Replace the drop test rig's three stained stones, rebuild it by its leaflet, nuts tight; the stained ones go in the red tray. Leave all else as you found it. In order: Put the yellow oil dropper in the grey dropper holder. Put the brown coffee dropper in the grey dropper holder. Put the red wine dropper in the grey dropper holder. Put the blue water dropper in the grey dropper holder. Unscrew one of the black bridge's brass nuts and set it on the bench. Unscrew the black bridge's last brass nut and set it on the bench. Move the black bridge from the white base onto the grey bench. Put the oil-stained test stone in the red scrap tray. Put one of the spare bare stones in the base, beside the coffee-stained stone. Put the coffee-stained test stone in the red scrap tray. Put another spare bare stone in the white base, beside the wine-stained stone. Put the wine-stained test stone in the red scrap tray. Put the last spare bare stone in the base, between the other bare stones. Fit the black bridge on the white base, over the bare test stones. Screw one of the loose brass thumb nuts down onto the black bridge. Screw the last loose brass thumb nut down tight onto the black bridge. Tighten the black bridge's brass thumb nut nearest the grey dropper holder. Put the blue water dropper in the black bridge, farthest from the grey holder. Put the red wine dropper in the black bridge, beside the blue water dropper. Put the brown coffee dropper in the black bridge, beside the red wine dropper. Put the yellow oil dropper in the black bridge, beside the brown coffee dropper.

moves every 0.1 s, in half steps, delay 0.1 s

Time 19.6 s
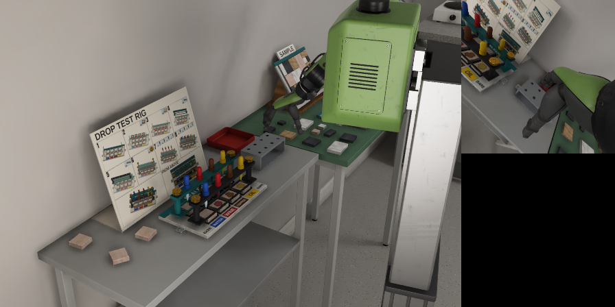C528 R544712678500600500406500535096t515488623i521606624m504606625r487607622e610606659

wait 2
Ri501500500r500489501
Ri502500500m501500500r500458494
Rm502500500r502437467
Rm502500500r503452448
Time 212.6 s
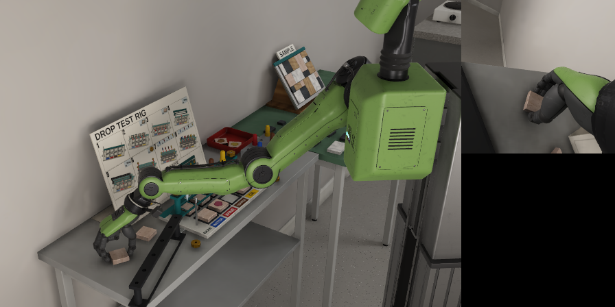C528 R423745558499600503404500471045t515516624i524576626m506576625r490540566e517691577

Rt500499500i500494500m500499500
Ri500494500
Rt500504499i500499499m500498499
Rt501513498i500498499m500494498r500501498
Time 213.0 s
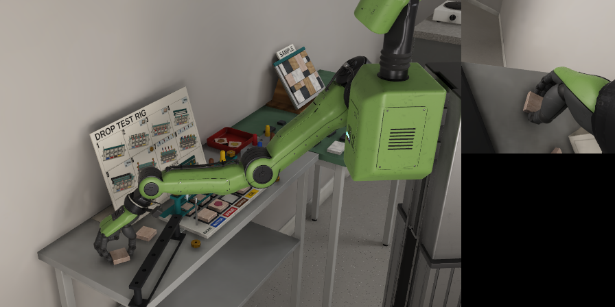C528 R423745558499600503404500471043t515515625i524571626m506575626r490540566e517691577

Rt502519497i499494499m500492498r500500497
Rt501518497i499492499m500491498
Ri499491498m500490498r500500497
Rt501517497r500500497
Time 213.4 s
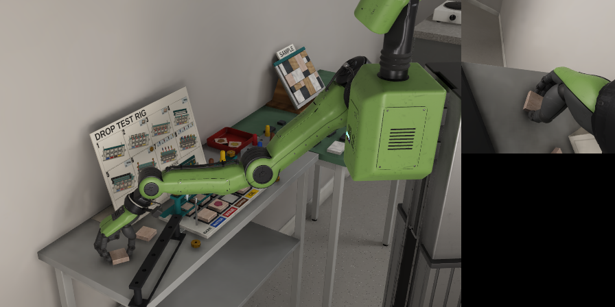C528 R423745558499600503404500471040t515518624i524572626m506574625r490540563e517691577

hold
Rr500501497
hold
R500494500
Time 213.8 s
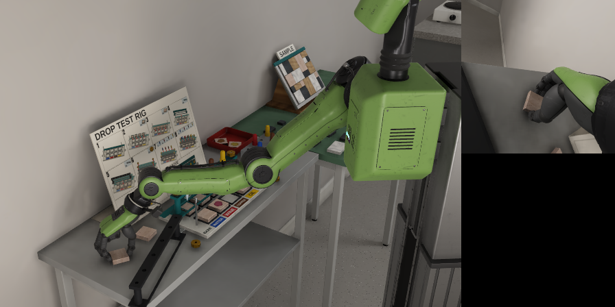C528 R423745558499600503404500471039t515518624i524571625m506573625r490541559e517691577

R500468500r500501498
R502440504
R517426525500504500500
R533430550500510500500r500501499
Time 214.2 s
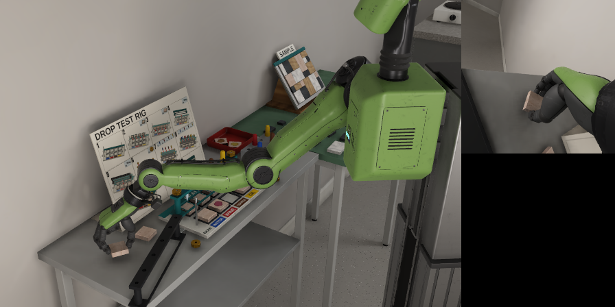C528 R423737559499600502404500471039t515518624i524571625m506573625r490542557e518691577

R546440569498518500500
R552446579498522500500
R553450583498524500500
R553448583500526498500
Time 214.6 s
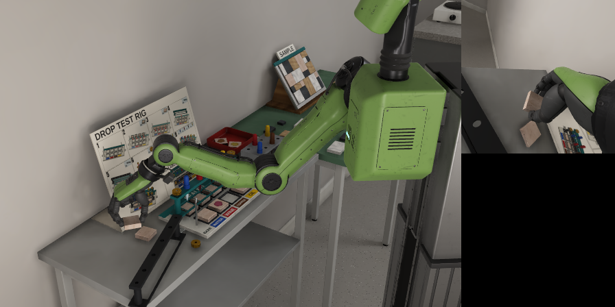C528 R432725572499600502401499484039t515518624i524571625m506573625r490543556e524699582

R553448583498530498500
R553448585498532498500
R555450585498534498500
R553450583500534498500
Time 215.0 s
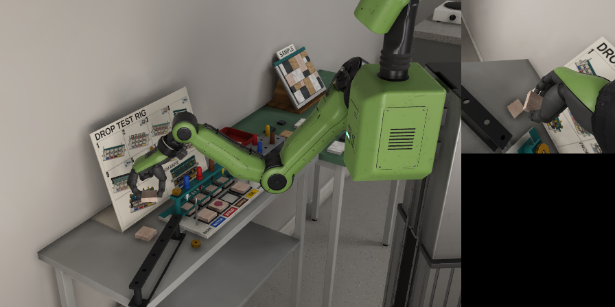C528 R443714589499600500400499505039t515518624i524571625m506573625r490543556e530704592

R546458573500532498500
R537464560500526498500
R520480535500516498500
R507492514
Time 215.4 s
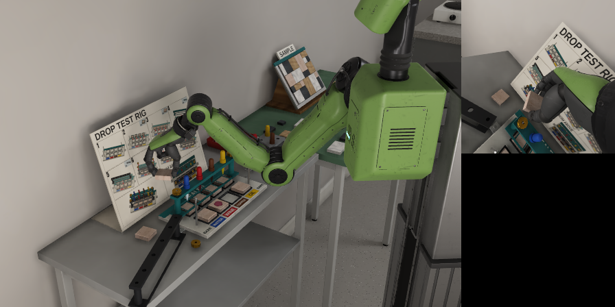C528 R452706602500600500403500525039t515518624i524571625m506573625r490543556e532705603

R500498502500502500500
hold
hold
R502500502
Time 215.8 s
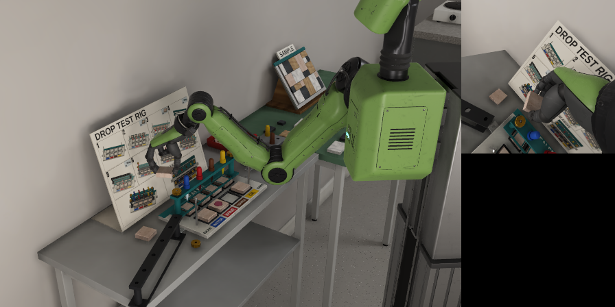C528 R452706603500600500404500526039t515518624i524571625m506573625r490543556e532705604

B500500495
B500500486
B500500474
B500500463
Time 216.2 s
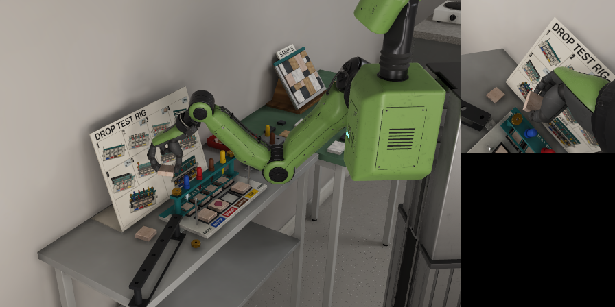C528 R454706607500600500404500529039t515518624i524571625m506573625r490543556e533705605

R502500502 B500500452
B500500443
B500500436
B500500430
